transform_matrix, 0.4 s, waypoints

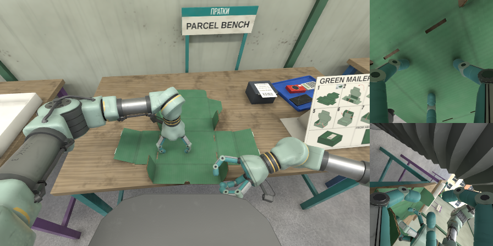R 300 -104 86, -22 89 -40, -10 39 91, 43, tips 0 -29 133, 26 14 133, -26 14 133. L 490 40 18, 0 -2 -100, 100 0 0, 90, tips 0 53 147, 46 -27 146, -46 -26 146. Base. Head 0 48. Camera 104 -2 589, 67 0 -75, 0 -100 0
right matrix: -0.971 -0.096 -0.220 0.300 -0.240 0.393 0.888 -0.104 0.001 0.915 -0.404 0.086; gripper: 0.043; thumb: 0.000 -0.029 0.133; index: 0.026 0.014 0.133; middle: -0.026 0.014 0.133
left matrix: 0.002 1.000 -0.001 0.490 1.000 -0.002 -0.023 0.040 -0.023 -0.001 -1.000 0.018; gripper: 0.090; thumb: 0.000 0.053 0.147; index: 0.046 -0.027 0.146; middle: -0.046 -0.026 0.146
base: 0.000 0.000 0.000
head: 0.000 0.838

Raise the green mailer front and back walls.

right matrix: -0.972 -0.095 -0.217 0.313 -0.236 0.392 0.889 -0.099 0.001 0.915 -0.404 0.084; gripper: 0.044
left matrix: 0.004 1.000 0.001 0.489 1.000 -0.004 -0.025 0.040 -0.025 0.001 -1.000 0.004; gripper: 0.091; index: 0.046 -0.026 0.146
